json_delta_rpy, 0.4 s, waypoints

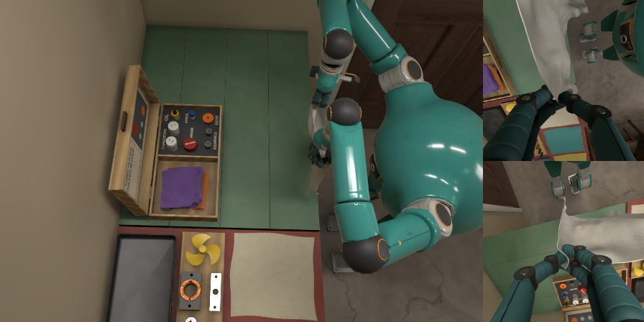R 362 -118 1054, 0 0 -100, 18 98 0, 0, tips 0 -4 145, 12 6 148, -12 -2 144. L 364 77 1052, 0 0 -100, -96 27 0, 0, tips 0 1 144, 12 -5 147, -12 -1 145. Base. Camera 615 608 2126, -3 -44 -90, -100 -2 4

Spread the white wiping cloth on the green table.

{"right": {"position": {"x": -6.4, "y": -1.2, "z": -4.2}, "rotation": {"roll": 0.1, "pitch": -0.2, "yaw": 6.1}, "thumb": {"thumb_x": 0.0, "thumb_y": 31.7, "thumb_z": -23.2}, "index": {"index_x": 0.0, "index_y": -28.3, "index_z": -17.1}, "middle": {"middle_x": 0.0, "middle_y": -19.5, "middle_z": -12.3}}, "left": {"position": {"x": -6.9, "y": 0.2, "z": -3.9}, "rotation": {"roll": 0.1, "pitch": 0.0, "yaw": -0.6}, "thumb": {"thumb_x": 0.0, "thumb_y": -29.5, "thumb_z": -21.3}, "index": {"index_x": 0.0, "index_y": 28.3, "index_z": -17.7}, "middle": {"middle_x": 0.0, "middle_y": 22.4, "middle_z": -13.9}}, "base": {"forward": 0.4, "left": 0.0, "turn_left": 0.0}}
